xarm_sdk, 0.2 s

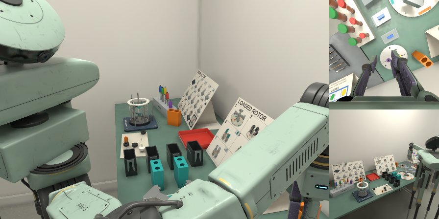R 719 151 234, 0 0 -100, -20 98 0, 36. Base. Camera 666 -292 624, -46 81 -36, 88 48 -3
arm.set_servo_cartesian([719.4, 151.3, 234.3, -179.9, -0.3, -168.2])
arm.set_gripper_position(253)
base.move(0.0, 0.0, 0.0)

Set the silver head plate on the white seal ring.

arm.set_servo_cartesian([742.2, 174.6, 198.6, -179.9, -0.2, -167.8])
arm.set_gripper_position(298)
base.move(-0.1, 0.0, 0.0)
